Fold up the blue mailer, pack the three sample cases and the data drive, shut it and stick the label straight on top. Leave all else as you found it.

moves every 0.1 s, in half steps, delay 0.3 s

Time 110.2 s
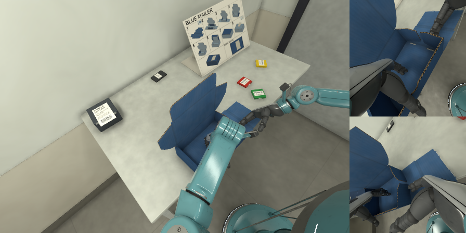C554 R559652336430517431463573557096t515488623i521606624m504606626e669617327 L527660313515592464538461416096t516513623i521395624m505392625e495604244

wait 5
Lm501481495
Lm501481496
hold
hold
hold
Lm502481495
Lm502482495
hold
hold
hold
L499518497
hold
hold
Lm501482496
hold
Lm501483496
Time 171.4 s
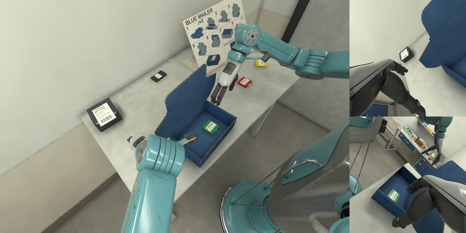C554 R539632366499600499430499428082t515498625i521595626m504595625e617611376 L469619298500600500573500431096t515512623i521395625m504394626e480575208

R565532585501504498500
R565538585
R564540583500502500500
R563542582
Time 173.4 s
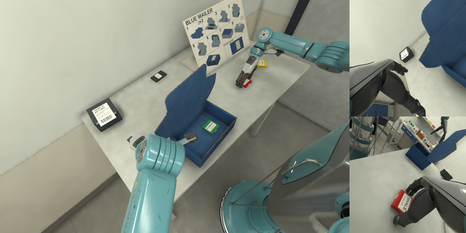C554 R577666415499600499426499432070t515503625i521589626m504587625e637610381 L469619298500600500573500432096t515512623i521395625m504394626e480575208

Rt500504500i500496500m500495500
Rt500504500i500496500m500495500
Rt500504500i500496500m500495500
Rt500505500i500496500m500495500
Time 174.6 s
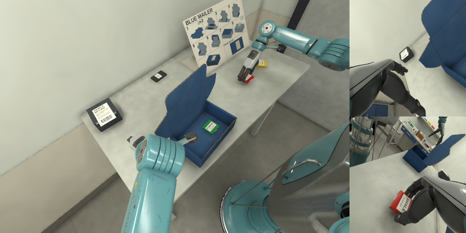C554 R577656415500600500426499432054t515507624i521576626m504576625e639608382 L469619298500600500573500432096t515512623i521395625m504394626e480575208

R500500500t502523497i499486497m500491498
R496496495
R474476468500498500500
R450458437
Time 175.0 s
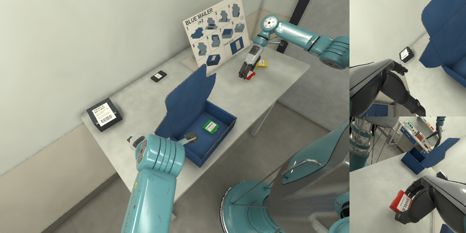C554 R577652415500600499426499432050t515510625i521575625m504576625e640607383 L469619298500600500573500432096t515512623i521395625m504394626e480575208

R439454419500498500500
R436460416
R435466415498496499500
R433470414
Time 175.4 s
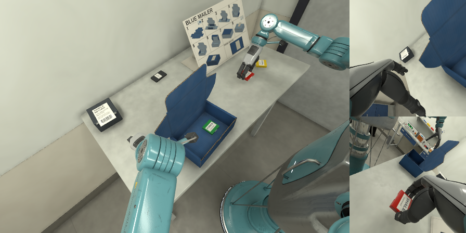C554 R572648409500600500427500432050t516510625i521575625m504575625e639608382 L469619298500600500573500432096t515512623i521395625m504394626e480575208

R433474414499498502500
R433478414499498502500
R431482413499496502500
R431486413
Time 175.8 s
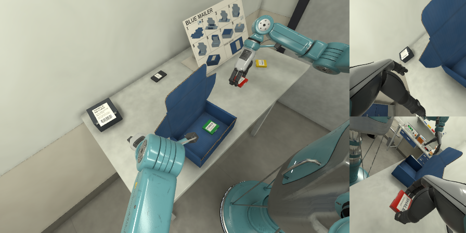C554 R558640390500600500428500430050t516510625i521575625m504575625e633611380 L469619298500600500573500432096t515512623i521395625m504394626e480575208

R432490411500498500500
R432494411500498500500
R430502410499496502500
R435512415
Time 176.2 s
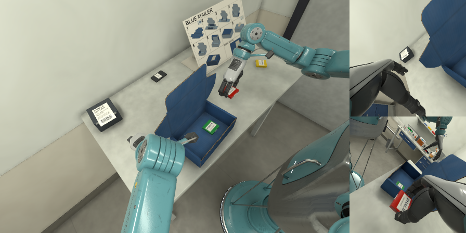C554 R543636371500600500430499429050t516510625i521575625m504575625e621613376 L469619298500600500573500432096t515512623i521395625m504394626e480575208

R452532438
R473552462t500523497
R488574484
R497584496500498500500
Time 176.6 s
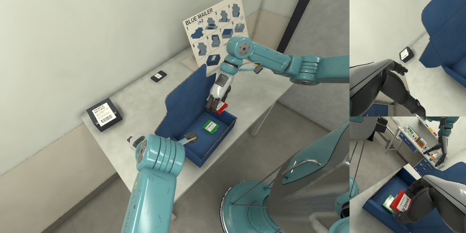C554 R528636352500600499431499427050t516510625i521575625m504575625e608614369 L469619298500600500573500432096t515512623i521395625m504394626e480575208

R500580500
R500566500
R502546501
R502528501
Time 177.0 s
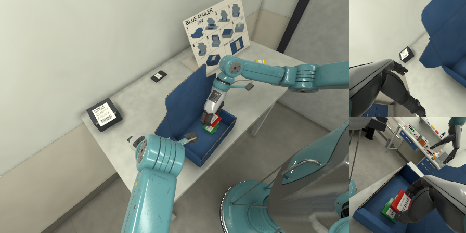C554 R524651347500600499432499427050t515510625i521575625m504575625e607618364 L469619298500600500573500431096t515512623i521395625m504394626e480575208

R500512500
hold
hold
Rt500517498i500489498m501494498
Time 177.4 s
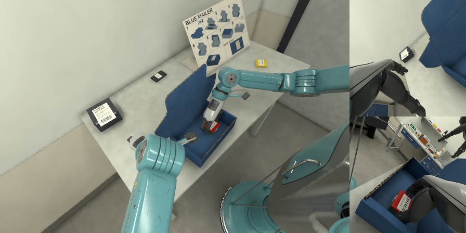C554 R524662347500600499432499427050t515510625i521575625m504575625e608621361 L469619298500600500573500432096t515512623i521395625m504394626e480575208

Rt500506500i500496500m500498500
Rt500499500i500501500m500501500
Rt500499500i500502500
Rt500499500i500502500m500502500
Rt500498500i500502500m500503500
Rt500495500i500507500m500508500
Rt500491500i500513500m500514500
Rt500489500i500516500m500516500
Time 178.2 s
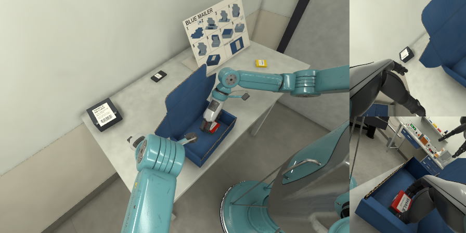C554 R524662347500600499432499427055t515507625i521577625m504577625e608621361 L469619298500600500573500432096t515512623i521395625m504394626e480575208

Rt500494500m500511500
Rt500499500
hold
hold
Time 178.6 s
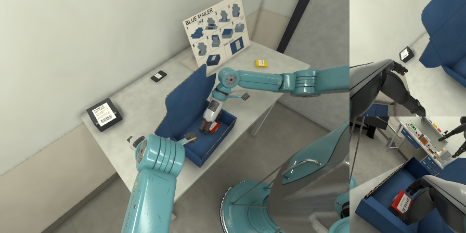C554 R524662347500600499432499427080t515497625i521592626m504593626e608621361 L469619298500600500573500432096t515512623i521395625m504394626e480575208

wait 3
R500492500
R500458500
R500420500
R500400500
R503404506500502500500
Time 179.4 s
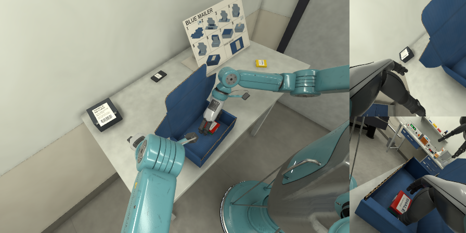C554 R524660347500600499432499427082t515498625i521595626m504595626e608621361 L469619298500600500573500432096t515512623i521395625m504394626e480575208

R523436528500508500500
R547470557500516500500
R562494574498522499500
R569504583498524499500
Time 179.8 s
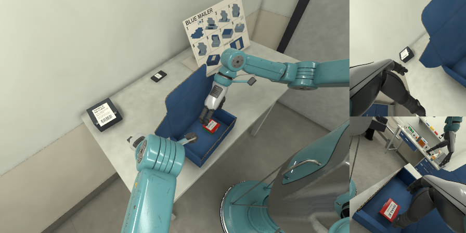C554 R524640348499600500431499428082t515498625i521595626m504595626e606616366 L469619298500600500573500432096t515512623i521395625m504394626e480575208

R572508586500524500500
R571510588500524500500
R571508588501524498500
R571508588501524498500
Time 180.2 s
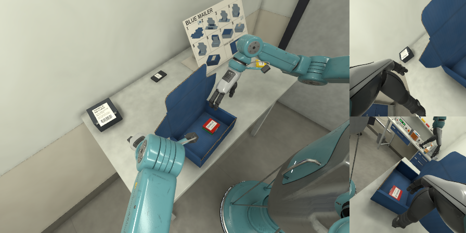C554 R538639365499600499420499440082t515498625i521595626m504595626e619617372 L469619298500600500573500431096t515512623i521395625m504394626e480575208

R572508586500524500500
R572508586500524500500
R572508586501524498500
R571510588501524498500
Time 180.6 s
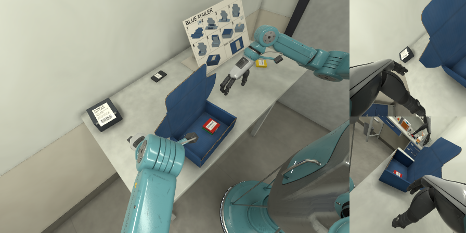C554 R554641383499600500410499456082t515498625i521595626m504595626e636616376 L469619298500600500573500431096t515512623i521395625m504394626e480575208

R571510588500524500500
R572510586500526500500
R570510585500526500500
R570512585501524498500
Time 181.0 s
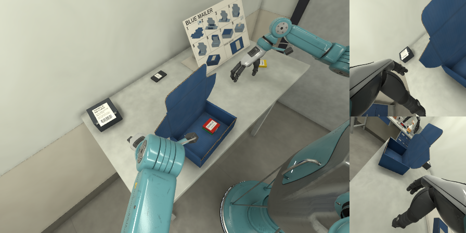C554 R570642402499600500404499472082t515498625i521595626m504595626e650613377 L469619298500600500573500431096t515512623i521395625m504394626e480575208

R571514588501524498500
R572514586500524500500
R570516585500524500500
R570518585501524498500
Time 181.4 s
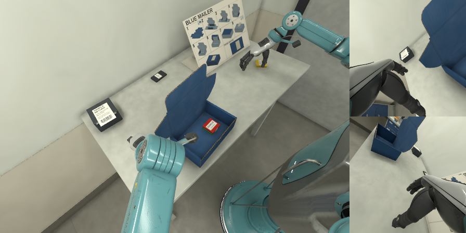C554 R585645421499600500400499491082t515498625i521595626m504595626e658610378 L469619298500600500573500432096t515512623i521395625m504394626e480575208

R568522584503526499500
R564526580503524499500
R545520556501516498500
R523512528501508498500
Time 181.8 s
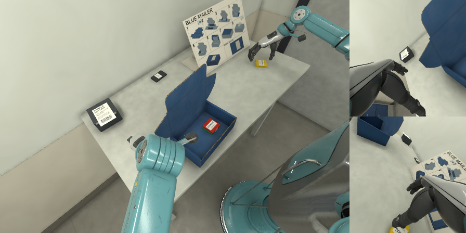C554 R601649439499600499400499509082t515498625i521595626m504595626e661606379 L469619298500600500573500432096t515512623i521395625m504394626e480575208

R508504511
hold
hold
hold
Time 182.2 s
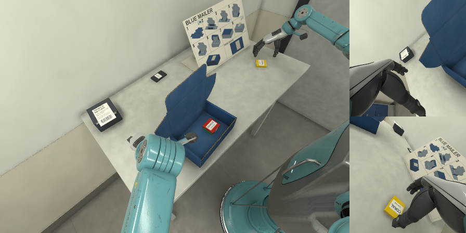C554 R609652450499600500402499519082t515498625i521595626m504595626e658604382 L469619298500600500573500432096t515512623i521395625m504394626e480575208

R500536500500502500500t500504500i500496500m500495500
R499568502
R497568501i500496500
R497548501t500503500i500496500m500495500
R500526500t500503500i500496500m500495500
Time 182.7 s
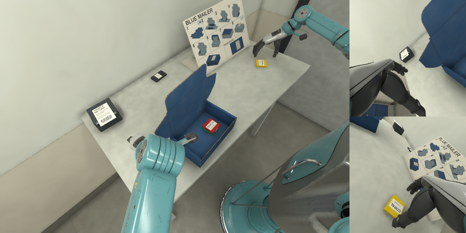C554 R609655450499600500402499520081t515499625i521594626m504595626e657604382 L469619298500600500573500432096t515512623i521395625m504394626e480575208

Rt500503500i500496500m500495500
Rt500503500i500496500m500495500
Rt500503500i500495500m500495500
Rt500504500i500495500m500495500
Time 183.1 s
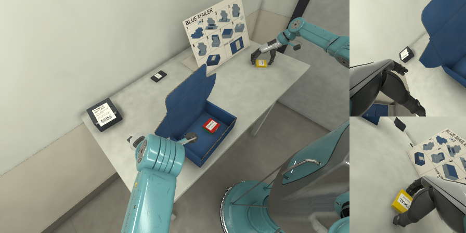C554 R609666450499600500402499520071t515503625i521589625m504588625e653607381 L469619298500600500573500432096t515512623i521395625m504394626e480575208

Ri500495500m500495500
Rt500504500i500495500m500495500
Rt500504500i500495500m500495500
Rt500504500i500495500m500495500
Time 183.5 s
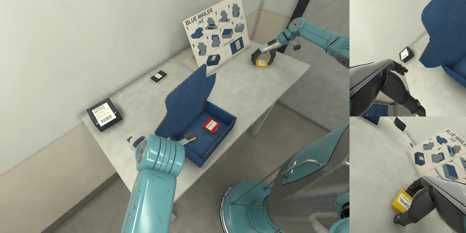C554 R609666450499600500402499520064t515505625i521583625m504584625e653607381 L469619298500600500573500432096t515512623i521395625m504394626e480575208

R502498501t500505500i500495500m500495500
R502472501i500495500m500495500
R500444500t500501500i500499500m500499500
R501436498t500509500i500495499m500498499
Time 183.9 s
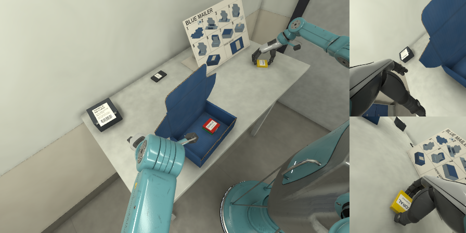C554 R609666450499600500402499520055t515507625i521577626m504577625e653607381 L469619298500600500573500432096t515512623i521395625m504394626e480575208

R501446498t501518498i500491498m500496498
R500468500t501523497i500487497m501493498
hold
Rt501523497i500484497m500491498
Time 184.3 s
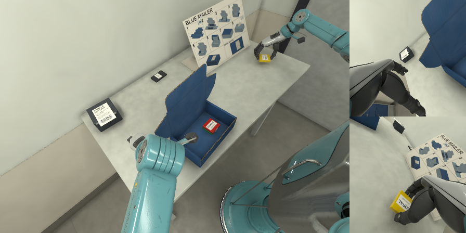C554 R609655450499600500402499520052t515508625i521575625m504576625e657605382 L469619298500600500573500432096t515512623i521395625m504394626e480575208

R500500500
R496496495
R473484465500506500500
R448474431500510500500
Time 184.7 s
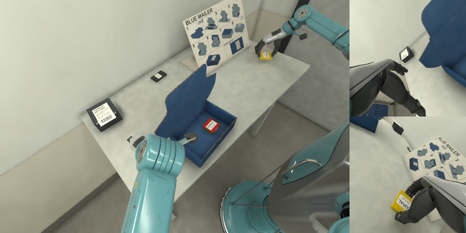C554 R609652450499600500402499520050t515510624i521575625m504576625e658604382 L469619298500600500573500432096t515512623i521395625m504394626e480575208

R438470412500510500500
R439472408499510502500
R439476408499510502500
R439478408499510502500
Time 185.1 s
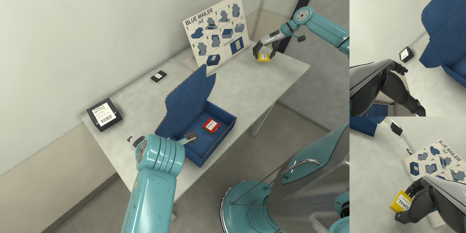C554 R602648440500600501403500525050t515510624i521575625m504575625e663607378 L469619298500600500573500432096t515512623i521395625m504394626e480575208

R437478407497510501500
R437482407498512499500
R439482408500512500500
R439484408499510502500
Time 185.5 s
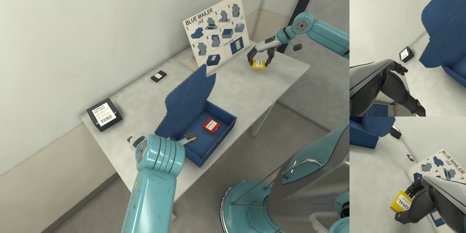C554 R588643420499600501405499532050t515510624i521575625m504575625e668610373 L469619298500600500573500432096t515512623i521395625m504394626e480575208

R437486407499510502500
R437486407497510501500
R437488407497510501500
R436488408500510500500
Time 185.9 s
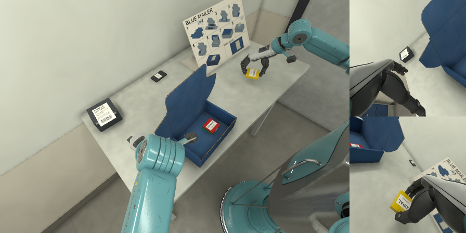C554 R575640400499600501408499540050t515510624i521575625m504575625e663615372 L469619298500600500573500432096t515512623i521395625m504394626e480575208

R433490409500510500500
R433492409500510500500
R433492409500510500500
R430492410500510500500
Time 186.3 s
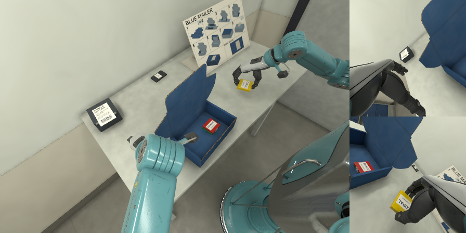C554 R561637380499600500412499548050t515510624i521575625m504575625e649622369 L469619298500600500573500432096t515512623i521395625m504394626e480575208

R428494414500510500500
R426496414500510500500e404496467
R425498416500510500500e408474485
R424500418500510500500e410458494
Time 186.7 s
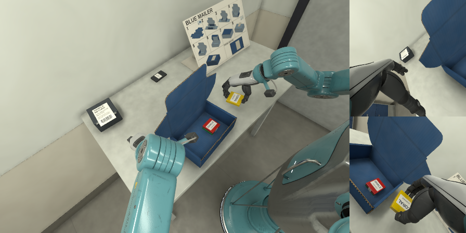C554 R545635361499600500416499554050t515510624i521575625m504575625e628627363 L469619298499600500573500432096t515512623i521395625m504394626e480575208

R419502422499510502500e410458481
R415504427499510502500e411460468
R412508432499510502500e413450467
R412514441499510502500e419440472
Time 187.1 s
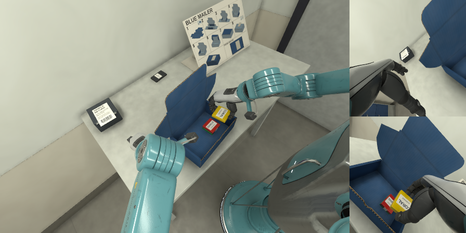C554 R529635343500600501421499561050t515510624i521575625m504575625e608623359 L469619298499600500573500432096t515512623i521395625m504394626e480575208

R432530461497508501500e443452483
R458548482497504501500e472470494
R481568494e493486505
R494580499499500502500e501494510
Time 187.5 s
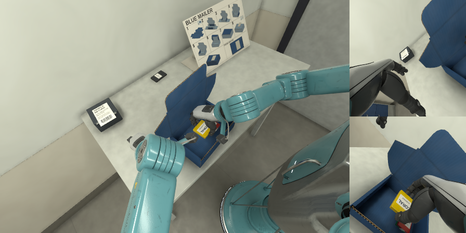C554 R510638330500600501426499567050t515510624i521575625m504575625e589612352 L469619298500600500573500432096t515512623i521395625m504394626e480575208

R502588501e506504506
R502586501e509516496
R502566501
R500538500
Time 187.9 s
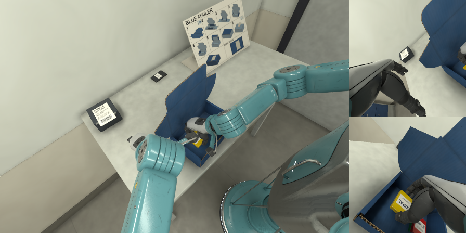C554 R506653328500600501427499568050t515510624i521575625m504575625e585607352 L469619298500600500573500432096t515512623i521395625m504394626e480575208

R500516500
hold
hold
Rt501512499i499492499m500496499
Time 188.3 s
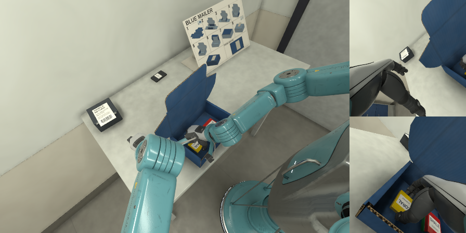C554 R506665328499600501427499568050t515510624i521575625m504575625e587610351 L469619298500600500573500432096t515512623i521395625m504394626e480575208

Rt499500500i500499500m500499500
Rt500499500i500501500m500501500
Rt500499500i500502500m500502500
Rt500499500i500503500m500503500
R500500500t500498500i500503500m500503500
Rt500493500i500513500m500511500
Rt500488500i500518500m500515500
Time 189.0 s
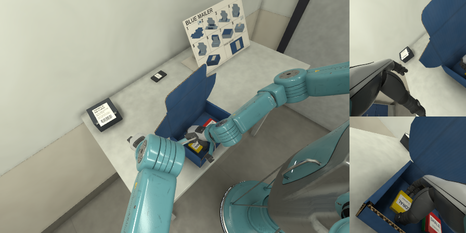C554 R506665328499600501427499568055t515507624i521577625m504577625e587611351 L469619298500600500573500432096t515512623i521395625m504394626e480575208

Rt500491500i500516499m500513500
Rt500497500i500507500m500508500
Rt500502500i500501500
Rt500503500
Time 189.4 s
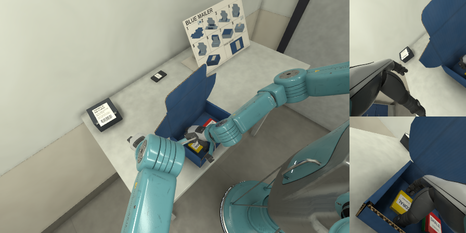C554 R506665328499600501427499568077t515498625i521592626m504589625e587611351 L469619298500600500573500432096t515512623i521395625m504394626e480575208

Ri500499500
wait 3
R500478500
R500436500
R500406500e481454526
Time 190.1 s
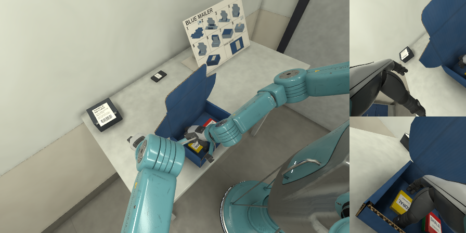C554 R506665328499600501427499568080t515499624i521595625m504594625e587611351 L469619298500600500573500432096t515512623i521395625m504394626e480575208

R500398500e474434531
R512404504e480428537
R531416510e496430546
R554430522e516442559
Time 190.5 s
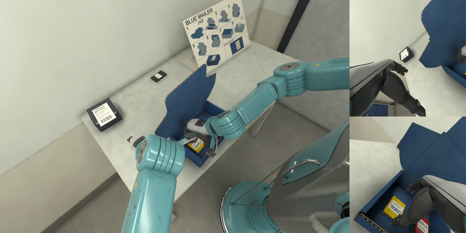C554 R506650328499600501427499568080t515499624i521595625m504595625e585606354 L469619298500600500573500432096t515512623i521395625m504394626e480575208

R575446538e541464568
R587458554e559482571
R586464564e571486570
R580468575e581484569
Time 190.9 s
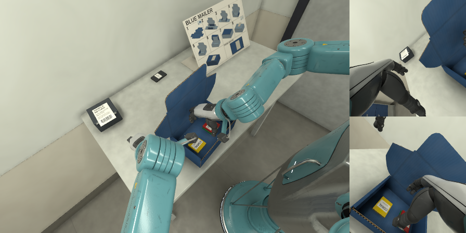C554 R514633331499600501427498568080t515499624i521595625m504595625e585592364 L469619298500600500573500431096t515512623i521395625m504394626e480575208

R574472581
R569474587
R563476593
R557478597
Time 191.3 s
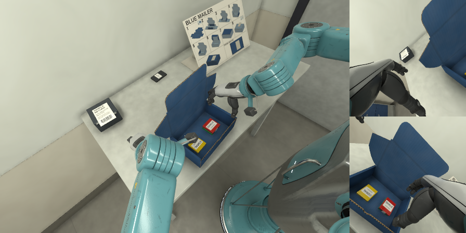C554 R532625346498600501427498568080t515499624i521595625m504595625e600588379 L469619298500600500573500431096t515512623i521395625m504394626e480575208

R551482598e599474531
R542482602e593482521
R534480605e580488511
R526484607
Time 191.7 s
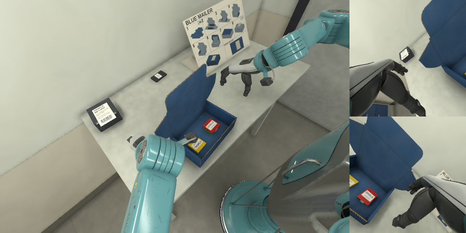C554 R546620366499600500427499568080t515499624i521595625m504595625e621585390 L469619298500600500573500431096t515512623i521395625m504394626e480575208

R515482611
R505484600
R496486584
R493490555
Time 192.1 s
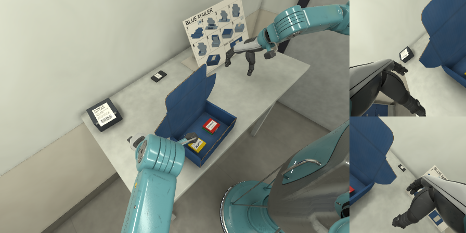C554 R553616388499600500427499568080t515499624i521595625m504595625e639581393 L469619298500600500573500432096t515512623i521395625m504394626e480575208

R494494524
hold
R500500500
hold
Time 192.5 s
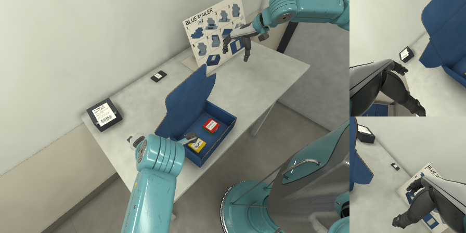C554 R552614404500600500427500568080t515499624i521595625m504595625e643579393 L469619298500600500573500432096t515512623i521395625m504394626e480575208

B503501504
B513503514
B527507529
B540511543
B549514553
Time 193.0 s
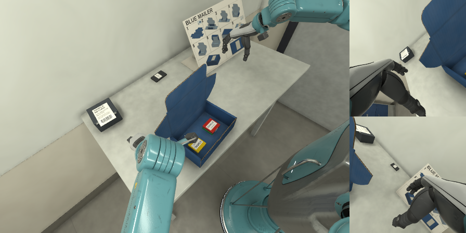C554 R551613404499600501426499568080t515499624i521595625m504595625e642579393 L469619298499600500573500432096t515512623i521395625m504394626e480575208

B554515558
B555515560
B552515557
B545513549
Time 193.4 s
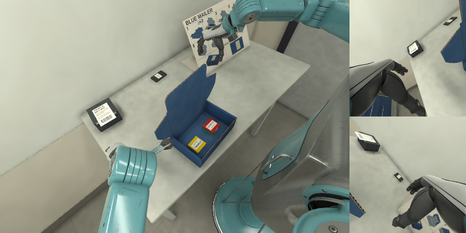C554 R521614406499600500419499558080t515499624i521595625m504595625e612579406 L452619290499600500581500441096t515512623i521395625m504394626e474575202

B535509538
B522506524
B508502510
hold
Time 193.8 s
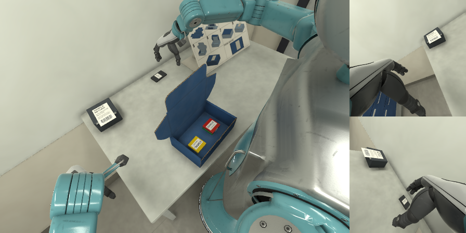C554 R477614402500600500410500543080t515499624i521595625m504595625e567579418 L429619276500600500590500456096t515512623i521395625m504394626e467575193

hold
hold
hold
hold
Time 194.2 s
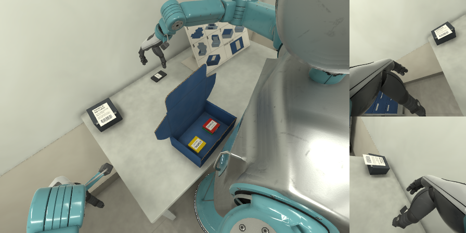C554 R467614400499600500408499539080t515499624i521595625m504595625e556579420 L425619272500600500592500460096t515512623i521395625m504394626e466575191

hold
hold
hold
R492530536500510500500
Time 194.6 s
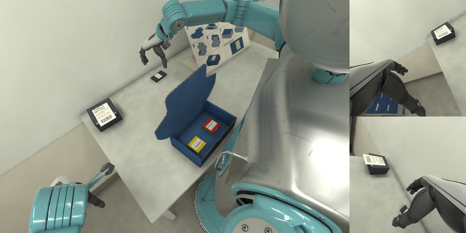C554 R467614400499600500408499539080t515499624i521595625m504595625e556579420 L425619272500600500592500460096t515512623i521395625m504394626e466575191

R486560572500518500500
R486572588500522500500
R485572587500522500500
R484572585500522500500
